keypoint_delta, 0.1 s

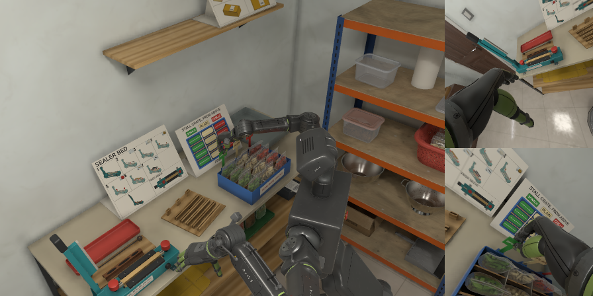R -37 1175 1538, -8 99 8, -74 -11 66, 0, tips 15 42 124, 23 53 126, 7 53 125, -9 38 59, -21 40 53. L -100 1016 749, 0 100 0, 93 0 -37, 96, tips 15 12 123, 21 -106 124, 4 -106 125, -13 -107 122, -28 -104 102. Base. Camera 1361, -2 60 80, 100 4 0

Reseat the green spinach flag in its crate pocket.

R498501501505500496498499502t505537478i495478489m497484490r500500500l500500500 L500500500 B500500500
